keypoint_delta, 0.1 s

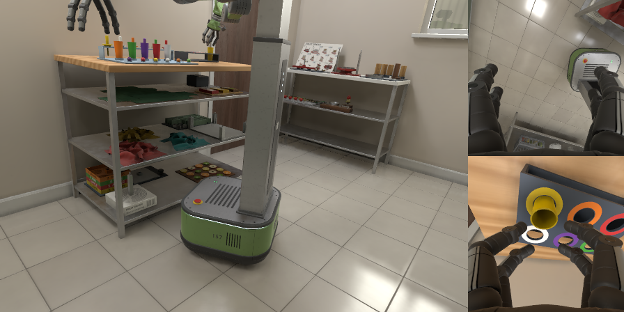R -170 -18 2114, -29 94 18, -51 0 -86, 50, tips 18 -33 146, 18 33 146, -18 26 145, -18 -26 145. L -416 -25 957, 0 100 0, 29 0 96, 126, tips 18 74 147, 18 -74 147, -18 -74 147, -18 74 147. Base. Camera 962, 2 34 94, 100 -7 0

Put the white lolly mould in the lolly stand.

R487483475497501495502501503t500500500i500500500m500506501r500495501 L500500500500500500500500500 B500500500
